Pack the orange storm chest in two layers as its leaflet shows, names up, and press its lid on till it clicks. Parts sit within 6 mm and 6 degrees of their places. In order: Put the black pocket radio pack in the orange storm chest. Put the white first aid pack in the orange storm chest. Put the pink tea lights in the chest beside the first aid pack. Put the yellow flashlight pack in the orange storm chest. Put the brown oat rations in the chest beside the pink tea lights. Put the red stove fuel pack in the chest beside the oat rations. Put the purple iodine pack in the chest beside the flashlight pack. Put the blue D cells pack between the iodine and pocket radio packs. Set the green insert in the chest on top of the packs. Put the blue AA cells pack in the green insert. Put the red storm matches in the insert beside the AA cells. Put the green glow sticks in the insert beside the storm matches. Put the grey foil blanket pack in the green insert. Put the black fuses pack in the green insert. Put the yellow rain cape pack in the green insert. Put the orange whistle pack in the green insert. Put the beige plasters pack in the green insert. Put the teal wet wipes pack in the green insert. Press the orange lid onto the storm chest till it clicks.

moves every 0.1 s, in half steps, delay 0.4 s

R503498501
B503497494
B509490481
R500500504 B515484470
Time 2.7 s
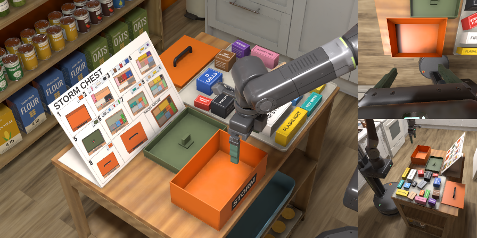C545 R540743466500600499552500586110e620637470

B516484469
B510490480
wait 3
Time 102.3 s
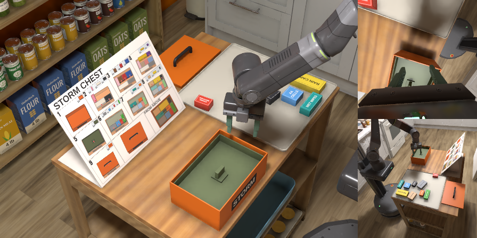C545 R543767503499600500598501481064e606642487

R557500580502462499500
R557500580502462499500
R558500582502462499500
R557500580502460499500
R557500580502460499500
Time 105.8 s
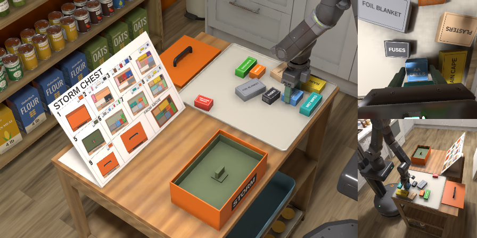C545 R591797571500600500559500581056e605654534

hold
R502474499
R501446497
R500416493
R494402485
R484406465
R470420445
R460442426
R455462415
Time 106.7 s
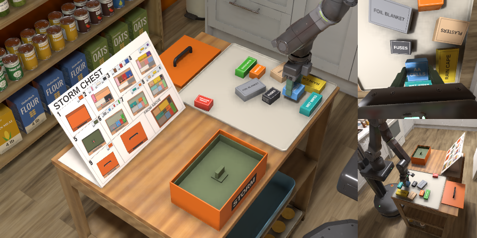C545 R591787571500600500559500581055e611648527

R451480410
R450490408
R451498405
R451500405
R449500407
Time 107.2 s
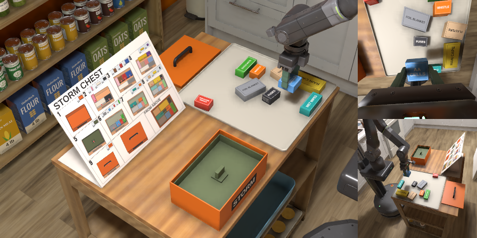C545 R582768555500600500559500581055e620639509

R449498407499500503500
R449500407
R449500407
R449500407
R448500405
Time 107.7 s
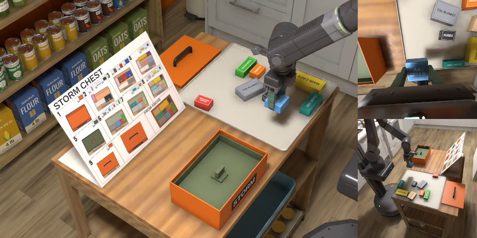C545 R569767531500600500559499581055e618638497

R449500407
R447500408
R449500407
R449500407
R450500408
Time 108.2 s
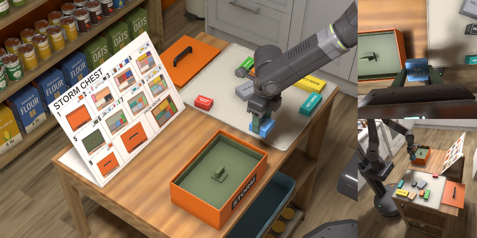C545 R555767506500600501559499581055e614639488

R452502414
R462508434
R476512458
R491508480
hold
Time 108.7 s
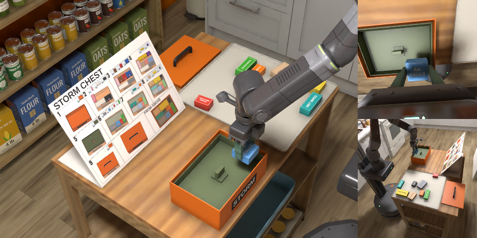C545 R541767481500600501559499581055e607642477

hold
hold
R501522504
R502544506
R501552504
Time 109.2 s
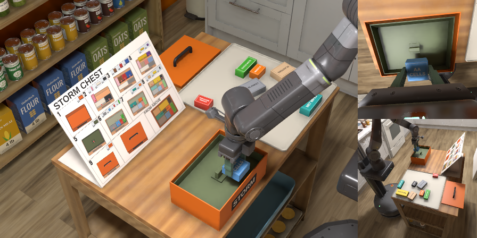C545 R535769470500600500559500581055e602645472

R502546503
R505536504
R506526506500500500510
R503512505501500502503
hold
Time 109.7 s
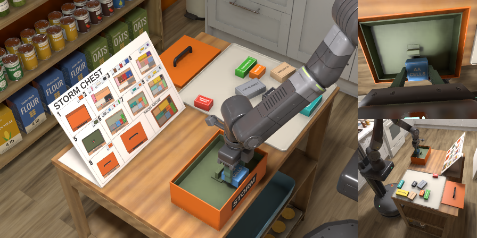C545 R535778471500600500559500581055e597648471

R503500501
hold
hold
hold
hold
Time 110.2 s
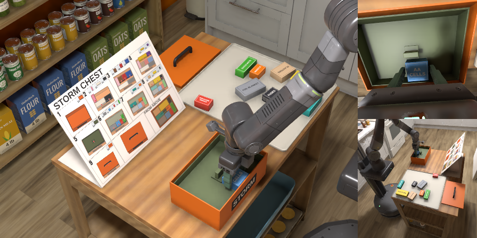C545 R536783472499600501559500581065e593651470

hold
R500470500
R499442503500500500487
R498432516500498500500
R496438534
R487456567499498498500
R479474594500496500500
R476490608500496500500
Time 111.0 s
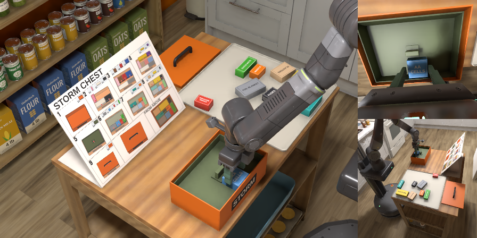C545 R535777472499600501559500581058e597648471

R476496611500496500500
R477498612500496500500
R476498611500496500500
R477500609502496499500
R477500609502494499500
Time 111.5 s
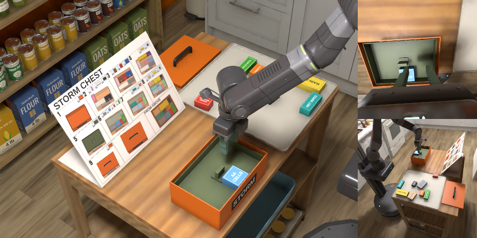C545 R531767490499600500556500583045e599646481

R477500609
R477498609501496502500
R477502609501496502500
R476508608500496500500
R477520605502496499500
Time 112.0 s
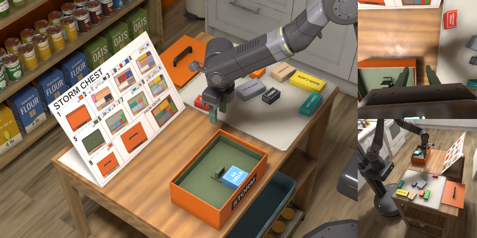C545 R524768520500600500553500585045e592650495

R478536599502496499500
R483560582501496502500
R487576562501496502500
R493570536
R498552516
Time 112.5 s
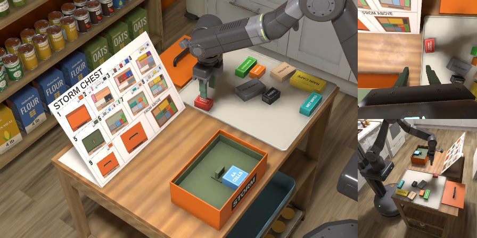C545 R517770549500600499549500587045e583659510

R501526502
hold
R502498499
hold
R503502501
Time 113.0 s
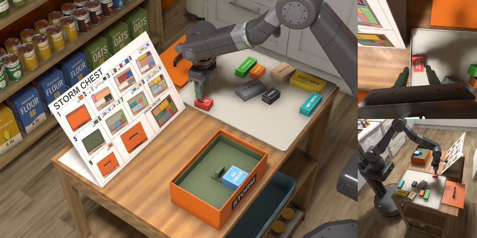C545 R514787564500600500547500588045e574672520

R503516501
R506530501
R506534501
R503528501
R502516499
